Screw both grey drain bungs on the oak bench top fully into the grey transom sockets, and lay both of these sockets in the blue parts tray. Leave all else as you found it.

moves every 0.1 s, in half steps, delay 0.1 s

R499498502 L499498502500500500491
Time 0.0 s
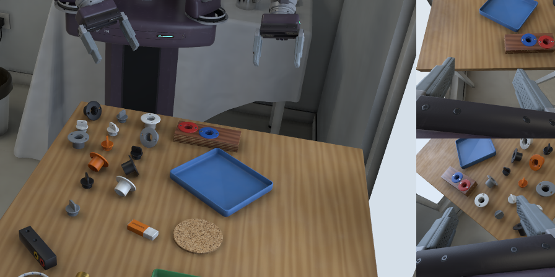C533 R462666582554564446422514439094e424569648 L561667593494566426406520526094e534570657

L481504493505504504500
L451514481511510510492
R498500499 L427522472519514511500
L413524465523518511491
L408526465523518511500
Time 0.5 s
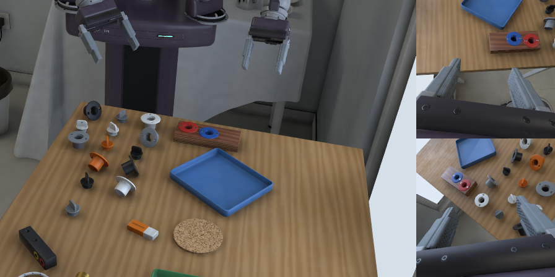C533 R462666582554564446422514439094e424569648 L549671588484573434407511535068e533570654

L406526464523518509491
L408526465521518503500
L409526463520516501491
L410526461518514500500
L410524461515512496495
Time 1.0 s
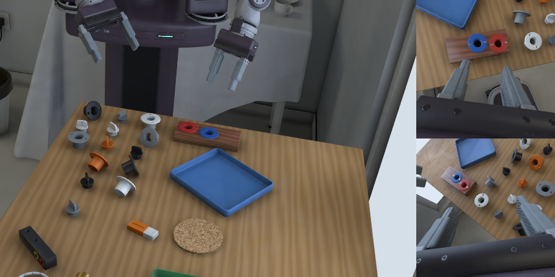C533 R462666582554564446422514439094e424569648 L523679577472585455413498550050e528572640

L413524460512508494500
L413522460507506495500
L413522459505504494500
L418524458503502493500
L434530462500498496500
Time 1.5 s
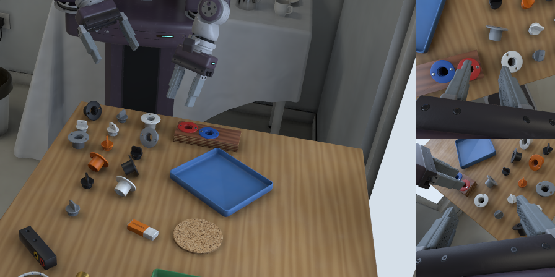C533 R461666582554564446422514439094e424569648 L499686565475590465416498555045e516577626

L456540468497494496500
L476532480496494498500
L493512492498496499500
hold
L500496500
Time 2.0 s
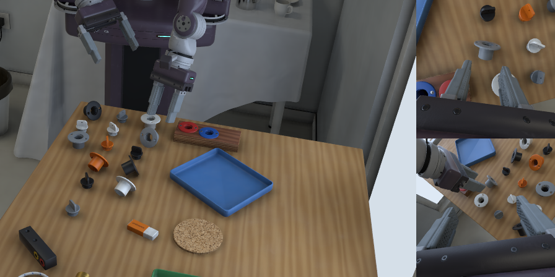C533 R461666582554564446422514439094e424569648 L491694559479591464414500552045e508583618

hold
L500498500499500502494
L495508493
L487524481500498500495
L485536475
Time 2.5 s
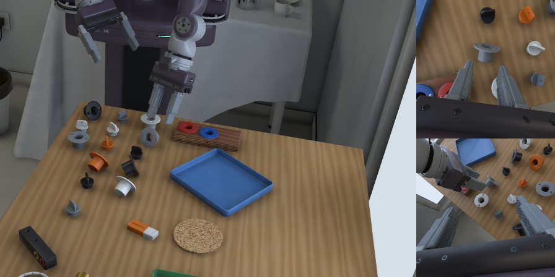C533 R461666582554564446422514439094e424569648 L490696558478591464414500551038e508584617

L489540477
L491536482497500501500
L493528488
L495516493
L496506498
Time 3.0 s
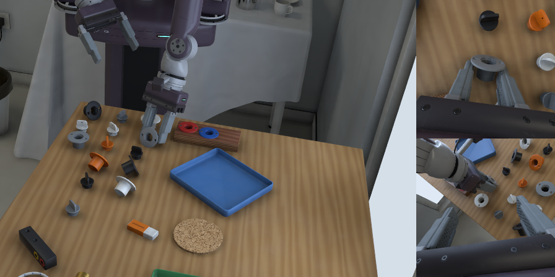C533 R461666582554564446422514439094e424569648 L487706552478591464414500551038e506594610

hold
hold
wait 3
L501496503
hold
hold
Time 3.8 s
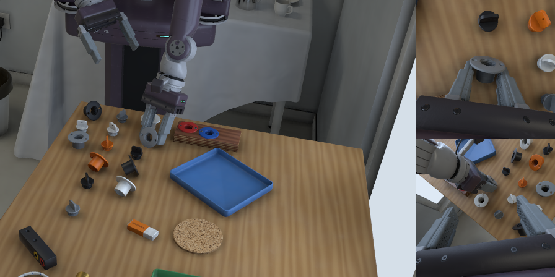C533 R461666582554564446422514439094e424569648 L486706552478590463414500551038e505595610

L501498503500500500462
hold
hold
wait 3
R504506497506514496494 L503484508502506496500
R506514492511530492487 L507472514503514493500
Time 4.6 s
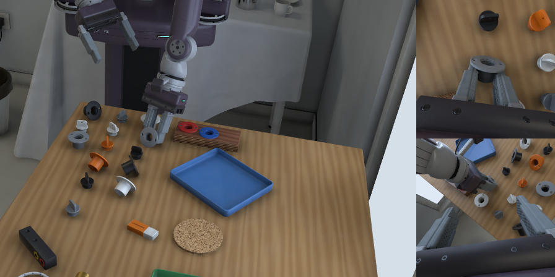C533 R461666582554564446422514439094e424569648 L487706552478590463414500551027e505595610

R504516491512534493500 L511470519505516489500
R504516491513532491494 L512470517504516487500
R505516494514532489500 L515470514501516485500
R503516493516532490494 L519470511499516484500
R503514493516530490500 L524470509499514484500
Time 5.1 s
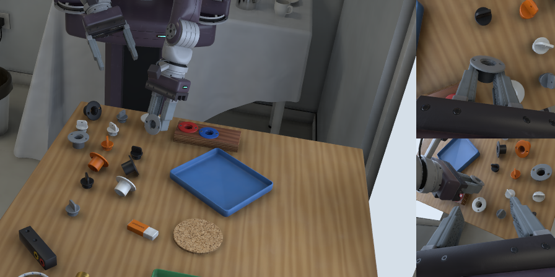C533 R463671579542567439409527467075e428571646 L489698556483593468422507563027e506587613

R505514494516530490493 L528472507495512482500
R505514494517530488500 L525476503489512481500
R504514495517530488494 L521480499483514485500
R504514495519528489500 L515482496476516491500
R506514496520526490493 L513484495469516494500
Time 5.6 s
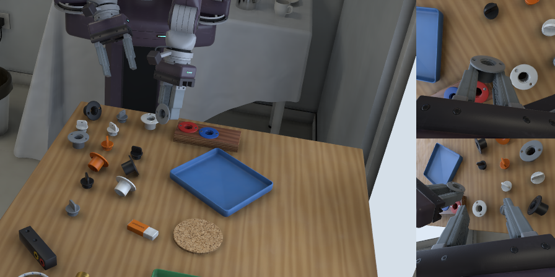C533 R464676577531574441409540504056e432573642 L496690556493591460435526571027e507581619

R506518496525520499500 L514484493467514495500
R507524495531512506496 L512482493465512494500
R509526495533508509500 L514484493465512499500
R506526496534506512500 L515484492465512503500
R505524498533508514500 L512482494467512509500
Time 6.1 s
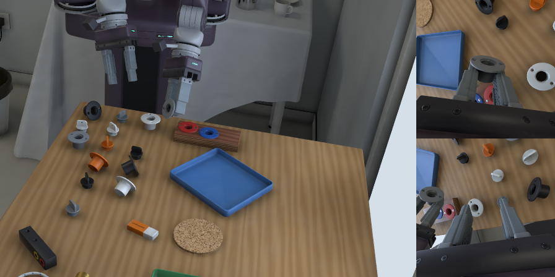C533 R466682575522588457410535526045e436574636 L499686554490576436445549567027e509580620

R503524499532508513500 L509480495468510516500
R502526501532508513500 L507482495470510521500
R500528504533510514500 L506484496473510525500
R498528508533510514500 L508484497474508527500
R497526507529510514500 L508482497475508528500
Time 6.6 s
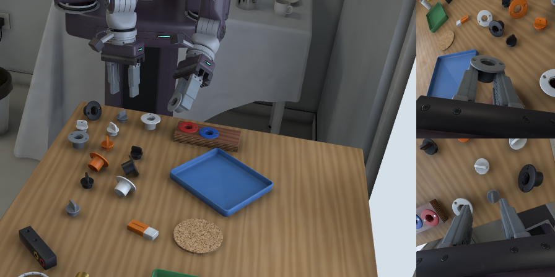C533 R467690575507599486410512542045e442580624 L502682553473552419443559557027e517584615

R497516505516506508500 L508482497477508529500
R498504504505502503500 L508482497477506529500
L506484501477508529500
L504484500478508532500
L505484498478508532500
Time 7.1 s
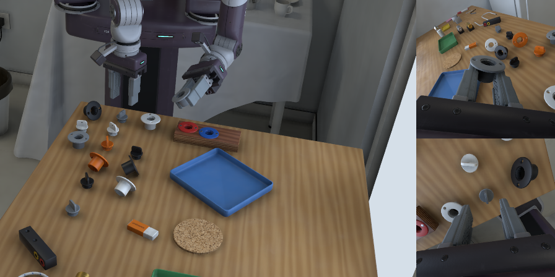C533 R466693576500600500412500547045e445585618 L504677552456524413431553549027e529595608

L507486499480510528500
L504492500488506516500
hold
hold
hold
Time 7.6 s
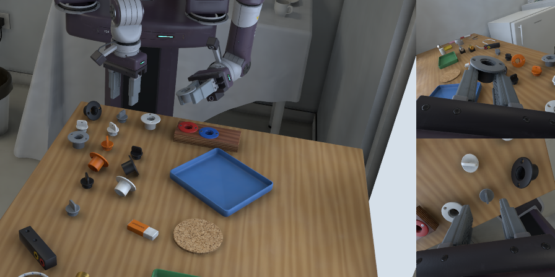C533 R467693576500600500412500547045e445585618 L505674552448503414424545547027e535604604

hold
R499498502
hold
R498498504 L497498501
hold
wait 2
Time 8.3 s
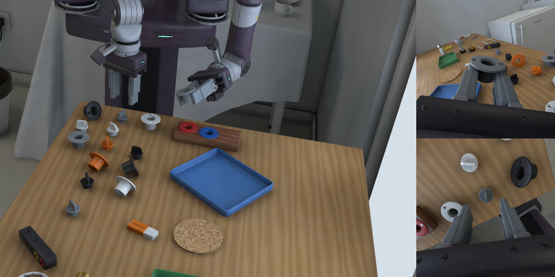C533 R466693576500600500412500547045e445585619 L505675551448503414424545547027e535604603

R496524500498504499487
R493548497498508499500
R495548497500506500500
R497538501500504500500
R499522502
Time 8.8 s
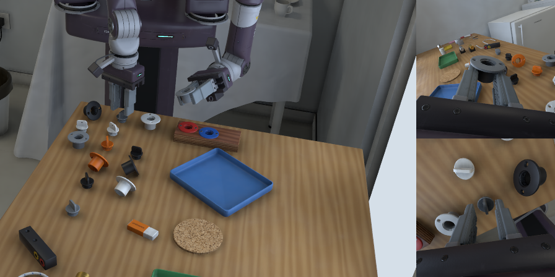C533 R466703575500600500414500550032e446590615 L505675551449503414424545547027e535604603

hold
hold
hold
R499498502500500500468
hold
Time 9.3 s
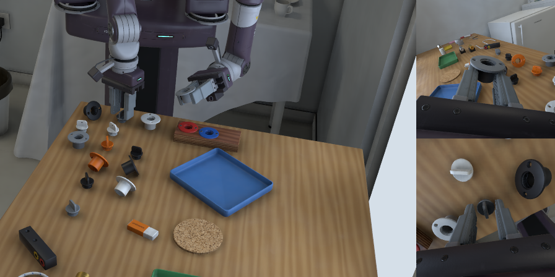C533 R466704575500600500414500551032e447591614 L505675551448503414424545547027e535604603

hold
hold
hold
hold
R497470501
R500440500498500499500
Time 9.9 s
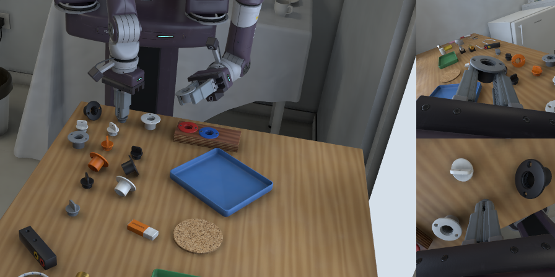C533 R466704575500600500414500551003e447591614 L505675551448503414424545547027e535604603

R513424495495500493500
R528420487492498485500
R542420478491496482500
R554426470491496482500
R560430467489494481500
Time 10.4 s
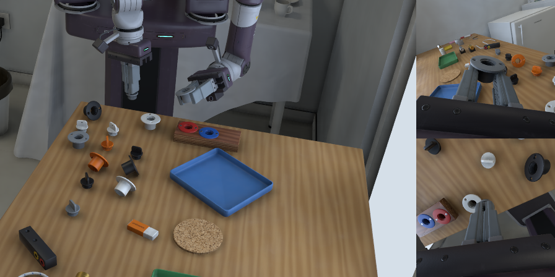C533 R475681570512599492414515549003e443580623 L505675551448503414424545547027e535604603

R560432467488494479500
R562432468488494479500
R561432469488492479500
R556438471488492479500
R551446471489494481500
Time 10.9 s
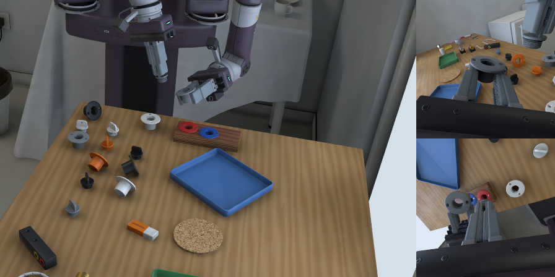C533 R491664562529594484415534541003e443579625 L505675551449503414424545547027e535604603

R543476476490494484500
R533506482491496487500
R518510491495498491500
hold
hold
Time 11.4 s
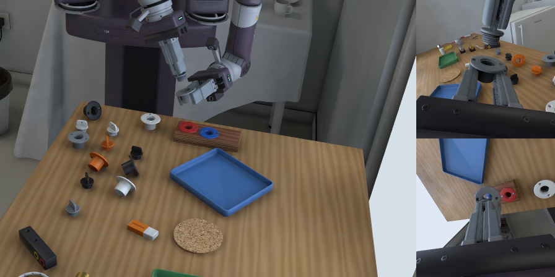C533 R500661556541589479418545535003e445580623 L505675551448503414424545547027e535604603

R496500503
hold
hold
R502510501
R504520500502498501500
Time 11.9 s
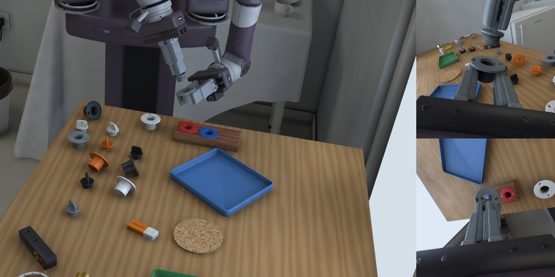C533 R500662556541589479418545535003e445580623 L505675551448503414424545547027e535604603

R504520500
R504516500501500498500
R504512500
R503510499
R503508499
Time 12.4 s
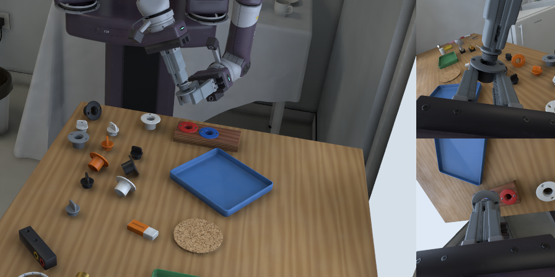C533 R502667556541589481418545535003e447583620 L505675551448503414424545547027e535604603

R503506499
R502504501 L497498501
R499502502503506499500
R497500501518540491500
R497500501535576483500
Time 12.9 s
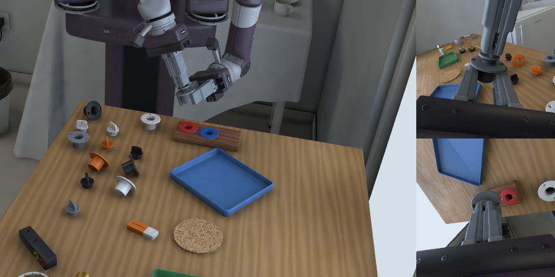C533 R502668555541589481421545542003e447584620 L505675551448503414424545547027e535605603

R499498502541590480500
R499498502543594480500
R499500502543596479500
R497500501544596477500
R497498501544596477500
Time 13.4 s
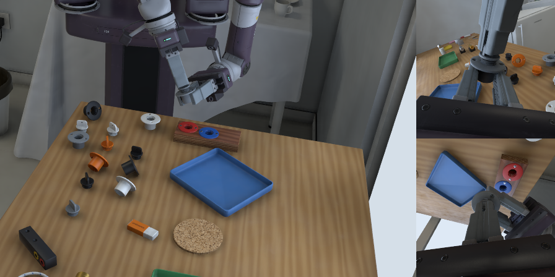C533 R502669556541589480496523597003e447584620 L505675551448503414424545547027e535604603

R500498500543596479500
R500498500543594479500
R499498502544596477500
R499498502543596476500
R499500502543596476500
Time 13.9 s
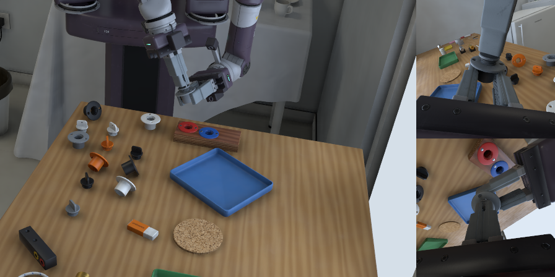C533 R502669556540590481577478560003e448584619 L505675551449503414425546547027e535604603

R500500500543596476500
R498498499542596478500
R498498499542596478500
R498498499542596478500
R498500499543596479500
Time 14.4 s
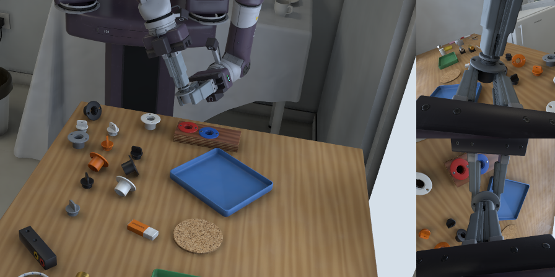C533 R502669556541589481582455464003e448583619 L505675551448503414425546547027e535605603

R498500499542596478500
R497500501542598478500
R497500501543598479500
R499500502543596479500
R497500501543596479500
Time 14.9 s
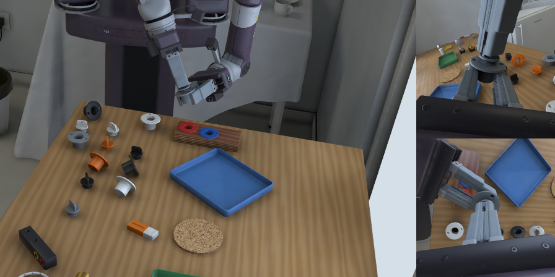C533 R502669555541589481506477403003e448583619 L505675551448503414425546547027e535604603

R497500501543596479500 L501496503499500502500
R497498501543596479500
R499500502543594480500
R499500502538586481500
R497500501523554489500
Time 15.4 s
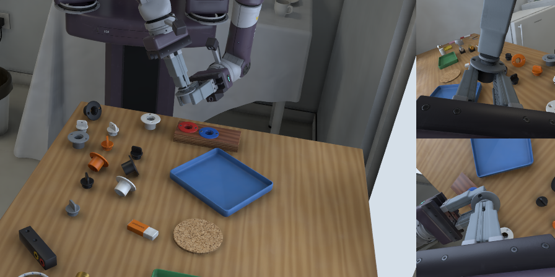C533 R503669555541589481425521437003e448583619 L505675551448503414425546547027e535605603

hold
hold
R497500501498500499500
hold
hold
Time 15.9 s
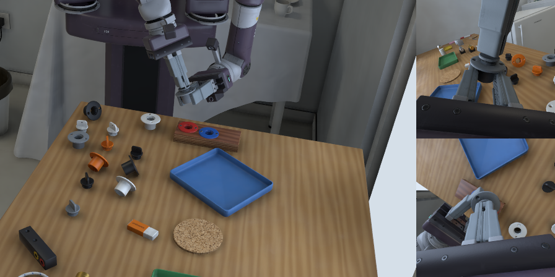C533 R503669555541589481417528451003e448583619 L505675551448503415425546547027e535605603

R496496503
R495494502
R495494502
hold
L501500503
hold
L501500503502500501515
hold
R496496503497496501500
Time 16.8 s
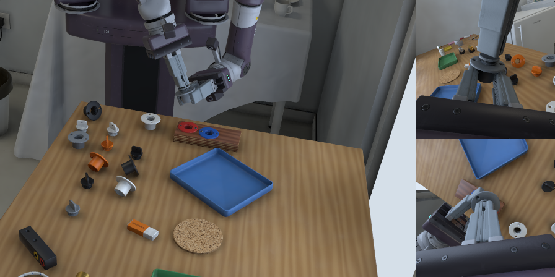C533 R502669555541589481417528451003e448583619 L505675551448503415425545548031e535605603

R498498504488478506500
R499496502480454510500
R499496502468430516500 L496498498
R499498502460412519500 L495500496
R499498502457406520500
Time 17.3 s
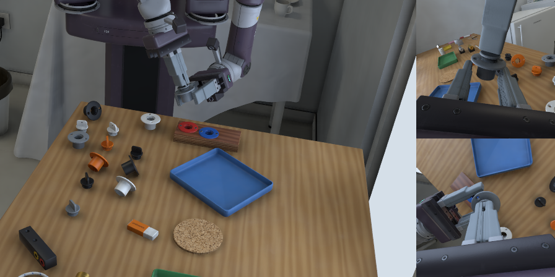C533 R502668555541589481437512423003e448583619 L505675551448503415424545548042e535605603

R497498501455406520500
R496498503455406520500
R498498504457406521500
R499498502457404521500
R499498502457404521500
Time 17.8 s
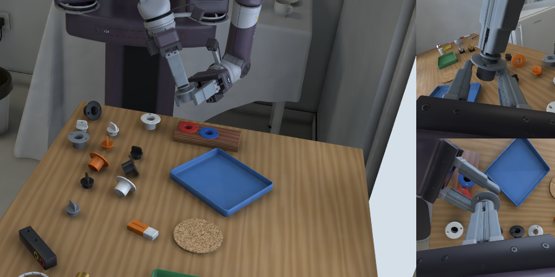C533 R502668555541589480524469408003e447583620 L505675551448503415424545548042e535605603

R497498501457404521500
R497498501457406521500
R496498503455404520500
R498498504455404520500
R499498502457406521500
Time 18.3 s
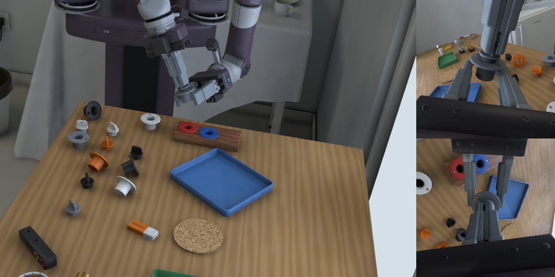C533 R502668555541589481588456484003e447583620 L505675551448503415424545548042e535605603

R499498502456404523500e503496495 Le499500502
R498498504456404523500
R499498502455404520500
R497498501455406520500
R497498501455406520500
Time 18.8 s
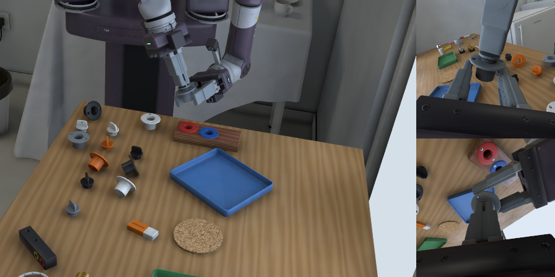C533 R502668556541589481564487575003e448583619 L505675551448503415424545548042e535605603

R499496502457404521500
R497498501456404523500
R497498501455404520500
R498498504457408520500
R498498504463424518500
